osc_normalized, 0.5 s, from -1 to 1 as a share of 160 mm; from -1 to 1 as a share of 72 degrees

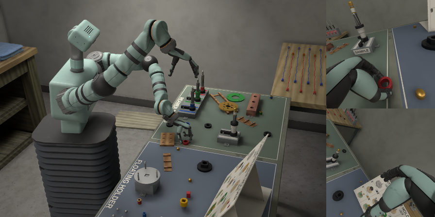R 579 -332 1366, 0 0 -100, 100 0 0, 81, tips 13 -10 103, 18 89 104, 3 90 105. L 578 -117 909, 10 -49 -87, -98 -20 0, 14, tips 13 -21 104, 13 -58 105, 5 -37 57. Base. Camera 648 -1645 1952, -10 87 -49, 99 10 -3

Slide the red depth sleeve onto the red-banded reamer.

[0.000, 0.000, 0.000, 0.000, 0.000, 0.000, -1.00, 0.000, 0.000, 0.000, 0.000, 0.000, 0.000, 0.000, 0.000, 0.000, 0.000, 0.001, 0.166, 0.000, 0.000, 0.000, 1.00, 0.000, 0.000, 0.000, 0.000, 0.000, 0.000, 0.000, 0.000, -0.019, 0.000, 0.000, 0.000]
